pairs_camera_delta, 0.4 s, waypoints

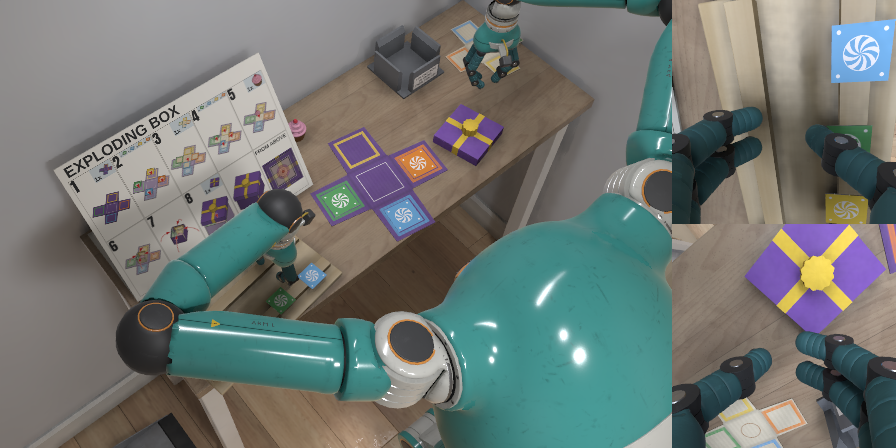R 311 -301 1488, 1 53 85, -99 13 -7, 16, tips 0 -17 145, 12 16 146, -12 16 146. L -116 76 1336, -12 40 91, 63 74 -25, 29, tips 0 24 146, 12 -23 147, -12 -23 147. Base. Camera 2021, 0 -52 -85

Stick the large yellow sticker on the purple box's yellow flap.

R: position x=+0 y=+0 z=+0 grip=+1 thumb thumb_x=+0 thumb_y=-1 thumb_z=+0 index index_x=+0 index_y=+0 index_z=+0 middle middle_x=+0 middle_y=+0 middle_z=+0 | L: position x=-70 y=+60 z=-36 rotation rx=+4.8 ry=-6.6 rz=-2.0 grip=+1 thumb thumb_x=+0 thumb_y=+0 thumb_z=+0 index index_x=+0 index_y=+0 index_z=+0 middle middle_x=+0 middle_y=-1 middle_z=+0 | base forward=+0 left=+0 turn_left=+0.0
